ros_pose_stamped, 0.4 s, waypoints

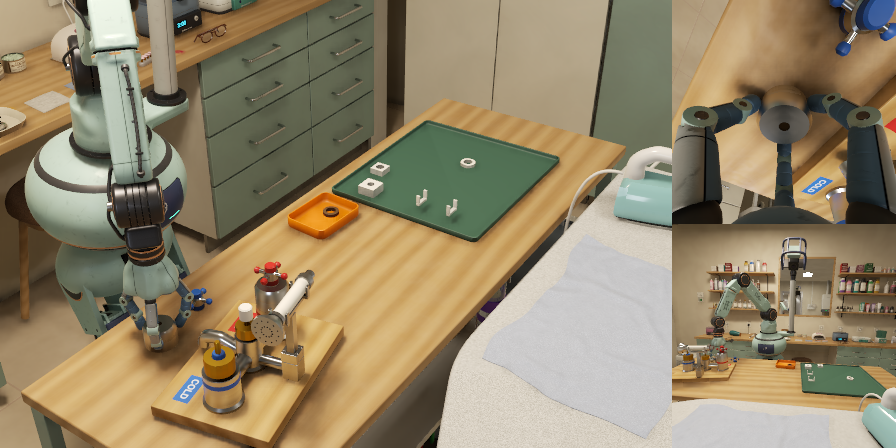R 370 -271 31, 0 0 -100, 98 20 0, 56, tips 0 -36 147, 31 18 147, -31 18 146. Base. Camera 1333 -1040 996, -51 67 -54, 81 59 -2
pose: {position: {x: 0.3705, y: -0.2713, z: 0.0306}, orientation: {x: 0.634, y: 0.773, z: 0.000, w: 0.001}}
gripper: {position: 0.0557}
thumb: {thumb_x: 0.0000, thumb_y: -0.0358, thumb_z: 0.1466}
index: {index_x: 0.0312, index_y: 0.0181, index_z: 0.1467}
middle: {middle_x: -0.0308, middle_y: 0.0182, middle_z: 0.1464}
base: {forward: 0.0000, left: 0.0000, turn_left: 0.000}

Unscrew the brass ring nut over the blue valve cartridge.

pose: {position: {x: 0.3705, y: -0.2713, z: 0.0325}, orientation: {x: 0.634, y: 0.773, z: 0.000, w: 0.001}}
gripper: {position: 0.0673}
thumb: {thumb_x: 0.0000, thumb_y: -0.0418, thumb_z: 0.1467}
index: {index_x: 0.0362, index_y: 0.0211, index_z: 0.1467}
middle: {middle_x: -0.0358, middle_y: 0.0212, middle_z: 0.1464}
